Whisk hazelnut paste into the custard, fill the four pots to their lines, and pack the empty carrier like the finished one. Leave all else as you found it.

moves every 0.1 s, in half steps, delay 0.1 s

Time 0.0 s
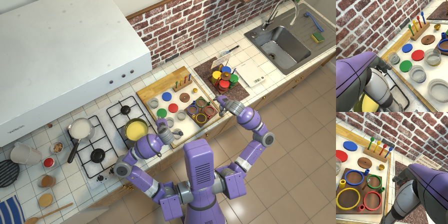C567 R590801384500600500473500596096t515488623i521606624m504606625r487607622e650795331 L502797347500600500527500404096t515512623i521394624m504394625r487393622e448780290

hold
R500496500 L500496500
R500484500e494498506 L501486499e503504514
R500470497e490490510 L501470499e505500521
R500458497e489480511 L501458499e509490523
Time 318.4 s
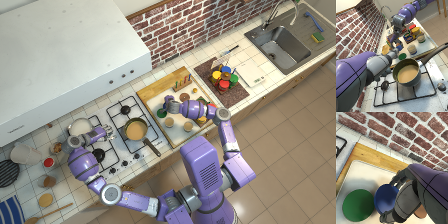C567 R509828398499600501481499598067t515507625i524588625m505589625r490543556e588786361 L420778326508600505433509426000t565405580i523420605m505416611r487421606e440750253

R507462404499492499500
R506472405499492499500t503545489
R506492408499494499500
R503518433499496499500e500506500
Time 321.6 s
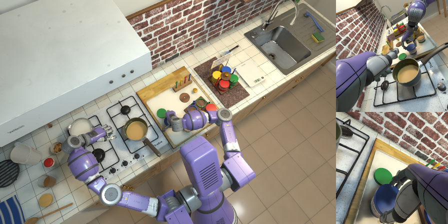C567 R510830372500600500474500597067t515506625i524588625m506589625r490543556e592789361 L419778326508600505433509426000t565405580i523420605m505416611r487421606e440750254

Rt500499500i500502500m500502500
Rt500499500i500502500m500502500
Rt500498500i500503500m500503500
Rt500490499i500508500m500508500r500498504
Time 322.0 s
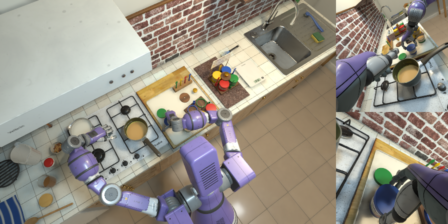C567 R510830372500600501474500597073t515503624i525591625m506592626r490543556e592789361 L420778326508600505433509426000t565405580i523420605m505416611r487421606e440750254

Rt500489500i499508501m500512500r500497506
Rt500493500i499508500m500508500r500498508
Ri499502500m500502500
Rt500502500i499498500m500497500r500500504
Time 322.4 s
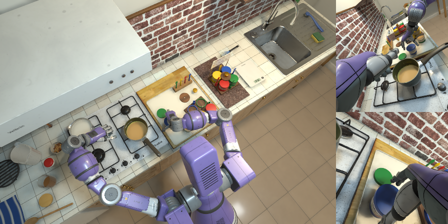C567 R510830372500600501474500597093t515493624i524600626m506602626r490540562e592789361 L420778326508600505433509426000t565405580i523420605m505416611r487421606e440750254

Ri500502499
Rt500501500m500498500r500500502
hold
hold
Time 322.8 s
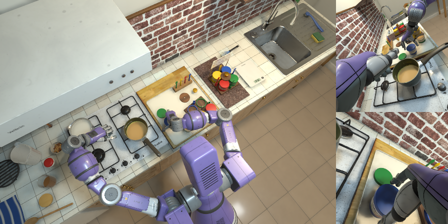C567 R510830372500600501474500597088t515495624i523596627m506599626r490540566e592789361 L420778326508600505433509426000t565405580i523420605m505416611r487421606e440750254

R500482500e499484501
R500456497497500500500e497470503
R504452482489500497500
R511472457477502495500
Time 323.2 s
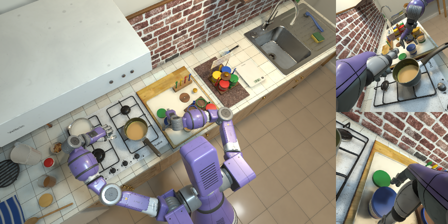C567 R511825372500600499474501597088t515495624i524596627m506599626r490540566e591786361 L420778326508600505433509426000t565405580i523420605m505416611r487421606e440750253

R515492447472502495500
R512506453474500495500
R509508470483500495500
R504504487491500497500
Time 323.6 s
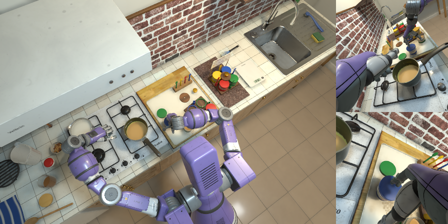C567 R513823361504598482475519595088t515495624i524597627m506599626r490540566e591785361 L420778326508600505433509426000t565405580i523420605m505416611r487421606e440750254

hold
hold
R500502500
R500504500
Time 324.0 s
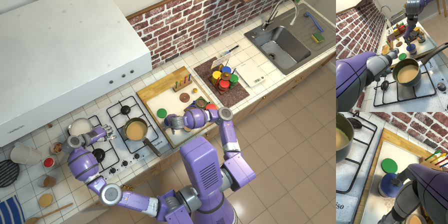C567 R514824360505598479475521595088t515495624i524597627m506599626r490540566e591786361 L420778326508600505433509426000t565405580i523420605m505416611r487421606e440750254

R500508500
R499510501
R499512501
R500510500
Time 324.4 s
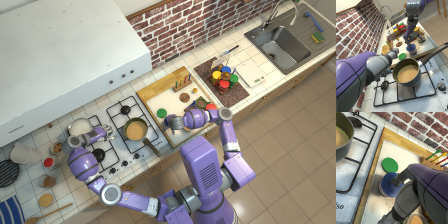C567 R513825361505598479476521595087t515495624i524597627m506598625r490540566e591786361 L420778326508600505433509426000t565405580i523420605m505416611r487421606e440750254

R500514500
R500516500m501501500
R500520500i500505497
R501522499i501507497
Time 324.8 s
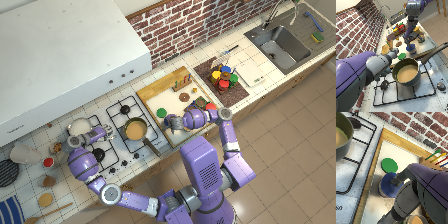C567 R513826361504598481476519595086t515495624i523596627m506597624r490540566e591787361 L420778326508600505433509426000t565405580i523420605m505416611r487421606e440750254

R503526500i501507496m501503501
R501528501i500503497
R501532501
R500534500493500496500m501505502
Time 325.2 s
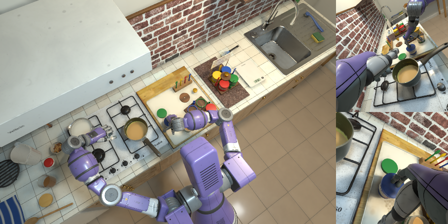C567 R513826361503599483475517595086t515495624i524598624m506595624r490540566e591787361 L420778326508600505433509426000t565405580i523420605m505416611r487421606e440750253

R501536499i500504499
R503540497i500505500m501508503
R499502504500500500500
Ri500506500m502510503 L497502506
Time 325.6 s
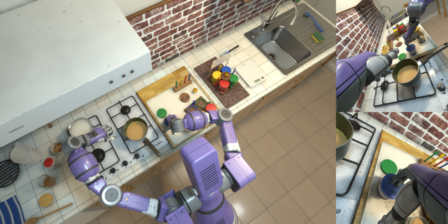C567 R513827361503599486476514596086t515495624i524597624m506594624r490540566e591788361 L420778326508600505433509426000t565405580i523420605m505416611r487421606e440750254

Ri500501501m501510502
Ri500497501m500503500
Ri500496502m500503500
hold
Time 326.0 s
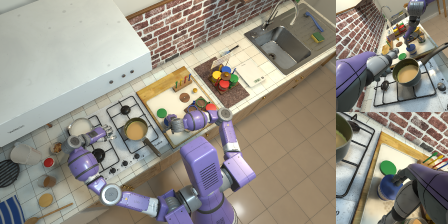C567 R513826362503599487476513596090t515495624i524600625m507601626r490540566e591787361 L420778326508600505433509426000t565405580i523420605m505416611r487421606e440750254

Rm500501500
R497502511500500500500m500501500
R493496524504500501500m500501500
R489490540511500503500m500501500
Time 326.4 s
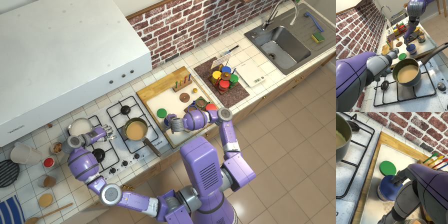C567 R513826364503599488476513596089t515495624i524598626m507600626r490540566e591787361 L420778326508600505433509426000t565405580i523420605m505416611r487421606e440750254

R488488547516498504500m500498500
R492502537514498503500
R497520520509500503500
R499522507
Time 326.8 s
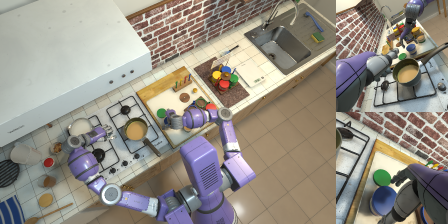C567 R511826372501600497474504597088t515495624i524598626m507599626r490540566e591787361 L419778326508600505433509426000t565405580i523420605m505416611r487421606e440750254

hold
hold
R500500500
hold
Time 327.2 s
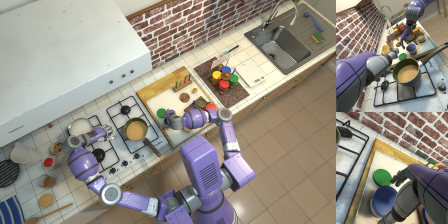C567 R510828372500600498475502597088t515495624i524598626m507599626r490540566e591788361 L419778326508600505433509426000t565405580i523420605m505416611r487421606e440750254

R501506501503500500500
R503512503506500500500t500501500
R501518501t500507500i500494500m500494500
R501518501t500512500i500489500m500489500
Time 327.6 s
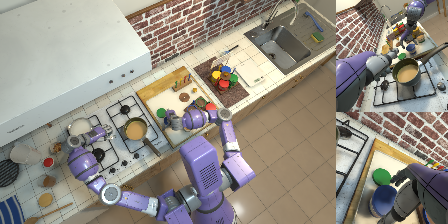C567 R511829373500600500475500597088t515496624i524598626m507599626r490540566e592789361 L419778326508600505433509426000t565405580i523420605m505416611r487421606e440750254

R500512500t500511500m500489500
R500506500t500511500i500490500m500489500
Rt500504500i499500500m500499499
Rt501523498i499491500m499491498r500500498
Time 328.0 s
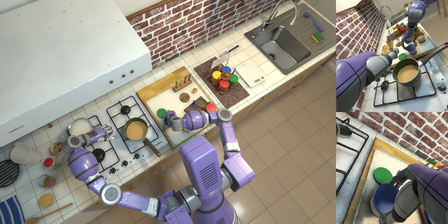C567 R511831373500600500475500597070t515504624i524589626m507588626r490540566e592790361 L419778326508600505433509426000t565405580i523420605m505416611r487421606e440750254

Rt503541493i498482499m499483496r500500497
Rt503548489i499477498m499478495
Rm500478496r500500497
Rt503549487i498474497m500475495r500500497
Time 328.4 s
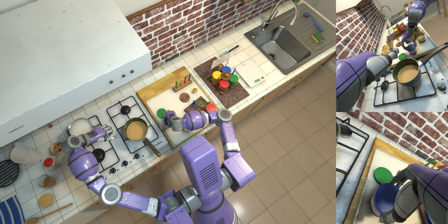C567 R511831373500600500475500597067t515507624i524589626m506588625r490540563e592790361 L419778326508600505433509426000t565405580i523420605m505416611r487421606e440750254

hold
R499498501r500500497
R501482501e501484501
R504460504e504472504
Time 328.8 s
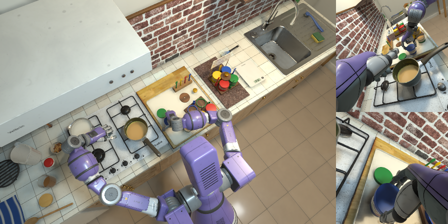C567 R511831373501600500475500597066t515507625i524588626m506588625r490540560e592790361 L419778326508600505433509426000t565405580i523420605m505416611r487421606e440750254

R524444515501502501500r500501497
R550444526500504500500
R571452539500506500500t503547488i498476497m500476495
R583470547500508500500t503545489i498476498m500477496r500501499
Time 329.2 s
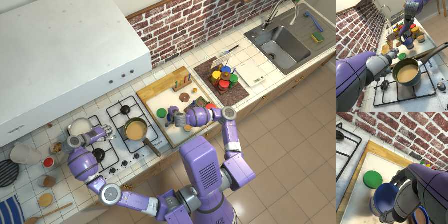C567 R518820377500600500477500597066t515507625i524588626m506588625r490541557e596785362 L419778326508600505433509426000t565405580i523420605m505416611r487421606e440750254

R586482550500508500500t503544490i498477498m500478496r500502499e580488489
R588482550500508500500t503542490i498478498e582488485
R588480550500508500500t503545489i498477498m500477496e583488480
R587484548500508500500t503546489i498476498e577492478
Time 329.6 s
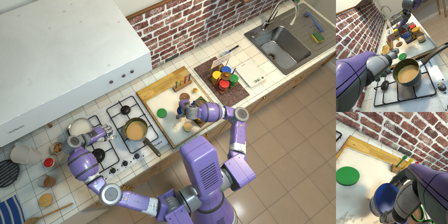C567 R536816387500600500482500598067t515507625i524588625m506588625r490543556e613782360 L419778326508600505433509426000t565405580i523420605m505416611r487421606e440750253

R581496546500508500500
R574518541500506500500
R551536528500504500500
R524542512
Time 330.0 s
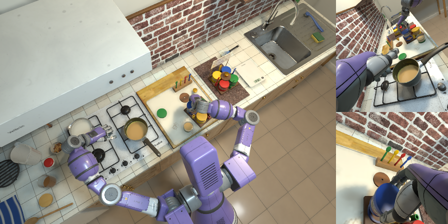C567 R552817396499600500487500599067t515507625i524588626m506588625r490543556e627782355 L419778326508600505433509426000t565405580i523420605m505416611r487421606e440750253

R506532503
R500514500
hold
hold
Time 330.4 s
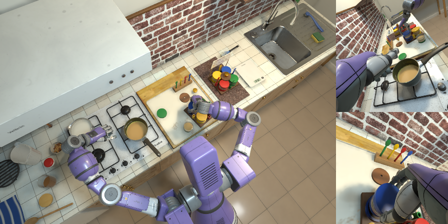C567 R553823397499600500487500599067t515507625i524588626m506588625r490543556e630784353 L419778326508600505433509426000t565405580i523420605m505416611r487421606e440750253

R500500500500500497500
R499504501498500493500
R499506501497500492500
R499508501498500493500
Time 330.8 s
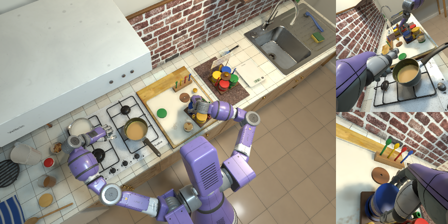C567 R553823397503600499487501599067t515507625i524588626m506588625r490543556e629784354 L419778326508600505433509426000t565405580i523420605m505416611r487421606e440750254

R500510500
R500512500
R500510500
R500510500
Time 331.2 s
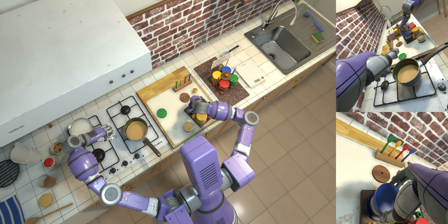C567 R554825397505600499487502599067t515507625i524588626m506588625r490543556e628785354 L419778326508600505433509426000t565405580i523420605m505416611r487421606e440750254

R499510499
R501512499
R500510500
R500498500
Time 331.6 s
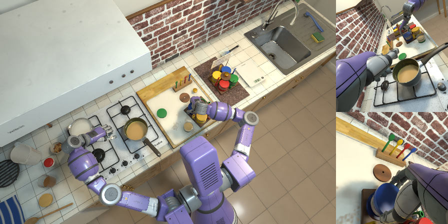C567 R553827397505600499487501599067t515507625i524588626m506588625r490543556e628786354 L419778326508600505433509426000t565405580i523420605m505416611r487421606e440750254

hold
R500500500
hold
hold
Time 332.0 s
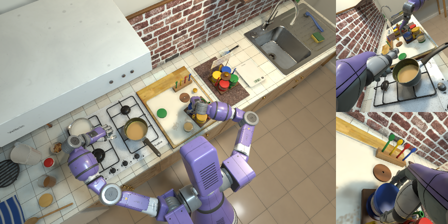C567 R553827397505600499487502599067t515507625i524588626m506588625r490543556e628786354 L419778326508600505433509426000t565405580i523420605m505416611r487421606e440750254

hold
Rt504541492i497478498m501479496
Rt501520499i498490500m501490499
Rt500499500i500501500m499500500
